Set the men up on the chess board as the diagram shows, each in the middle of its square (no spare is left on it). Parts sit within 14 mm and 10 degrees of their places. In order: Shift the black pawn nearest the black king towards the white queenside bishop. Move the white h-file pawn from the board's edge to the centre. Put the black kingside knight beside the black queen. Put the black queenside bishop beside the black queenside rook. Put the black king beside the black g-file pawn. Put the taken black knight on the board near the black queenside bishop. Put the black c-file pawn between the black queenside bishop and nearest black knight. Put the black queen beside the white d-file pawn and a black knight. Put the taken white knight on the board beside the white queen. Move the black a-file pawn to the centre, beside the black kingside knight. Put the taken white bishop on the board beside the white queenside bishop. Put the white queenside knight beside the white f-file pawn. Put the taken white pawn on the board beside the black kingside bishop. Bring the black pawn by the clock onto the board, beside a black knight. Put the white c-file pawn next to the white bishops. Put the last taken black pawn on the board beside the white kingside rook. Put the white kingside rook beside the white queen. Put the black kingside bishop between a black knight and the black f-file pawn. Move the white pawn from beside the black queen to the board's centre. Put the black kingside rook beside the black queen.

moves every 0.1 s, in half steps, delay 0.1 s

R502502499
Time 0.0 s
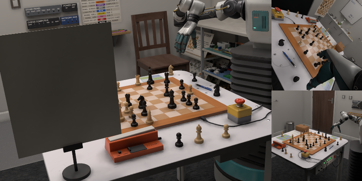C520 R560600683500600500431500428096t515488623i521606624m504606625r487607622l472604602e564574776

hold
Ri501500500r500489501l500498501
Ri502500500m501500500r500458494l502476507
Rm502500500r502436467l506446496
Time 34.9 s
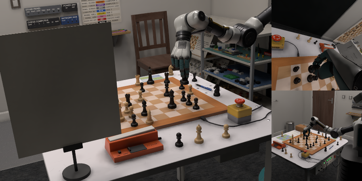C520 R541605586500600500472500404008t515534625i524555626m506558625r490541559l479541553e616580637

hold
hold
hold
hold
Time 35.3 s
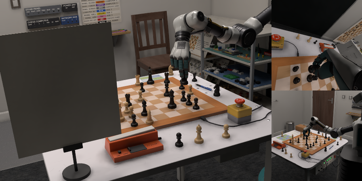C520 R541605586500600500472500404008t515534625i524555626m506558625r490541559l479541553e616580637

R498500505500506500500
R492498512500516500500
R488500521499524498500
R486502526499528498500
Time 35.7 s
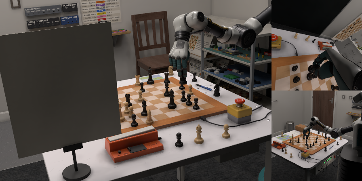C520 R539605588501600499462500407008t515534625i524555626m506558625r490541559l479541553e616581639

R483500530499534498500
R481500531499536498500
R479502531499536498500
R479506531500538500500
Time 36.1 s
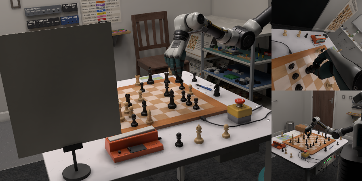C520 R535605594502600498442500418008t515534625i524555626m506558625r490541559l479541553e616583642

R481518531502538499500
R481536531499536498500
R483564530499532498500
R486586526499528498500
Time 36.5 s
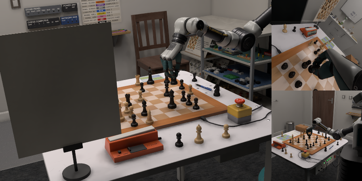C520 R530613602503600497420501440008t515534625i524555626m506558625r490541559l479541553e618587645

R491590515500520500500
R497580508501510502500t499507498m500495498r500501499
R502558504501504502500t499508498i499495498m500494498l500501499
R503538501i499496498m500495498r500501498
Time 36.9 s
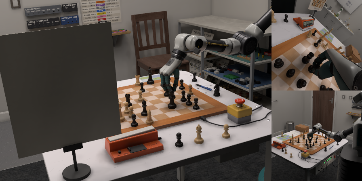C520 R528630604503600497415501448008t515534625i524555626m506557625r490542558l479541553e621591646

R502522499t500506498i500497499r500500499
R502514499t500507498
R502506499r500500501l500499501
hold
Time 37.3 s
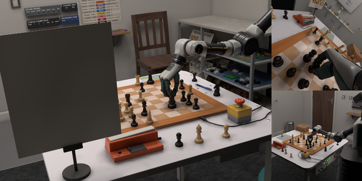C520 R528633604503600497415501448008t515533625i524555625m506557625r490542558l478541552e622591646

hold
R503504501t500504499i500499499m500498499
Rt500501500i500501500m500499500r500500499l500501499
R503504501t500498500i500502500m500502500
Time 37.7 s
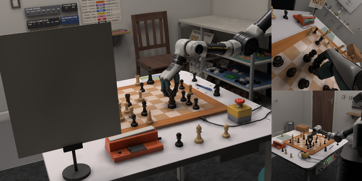C520 R528633604503600497415501448009t515533625i524555625m506557625r490542558l478541553e622591646

Rt500496500i500504500m500504500
Rt500490500i500513500m500512500r500499502l500500501
R502500499t500488500i500516500m500515500r500500503l501498503
Rt500493500i499512500m500511500r500499504l500499503
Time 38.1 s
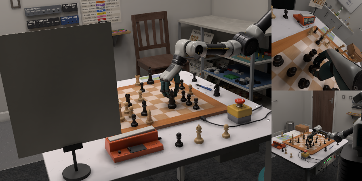C520 R528634604503600497415501448023t515526625i524563625m507565625r490542558l478541553e622591646

R502498499t500499499i499504500m500503500l501497504
R502486499t500495499i500506500m500505500
R502472504t500495500r500500502l501499503
R499456513500504500500i500505500
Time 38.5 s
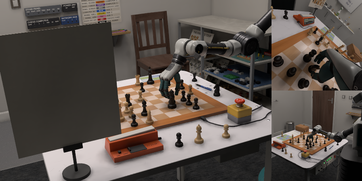C520 R528631605503600497415501448042t515519624i524575625m507575625r490541562l479538557e622591646

R499452527500506500500r500500502
R497458547501510502500r500500502l500500501
R496470568503514503500l500500501
R493484576503514503500r500500502
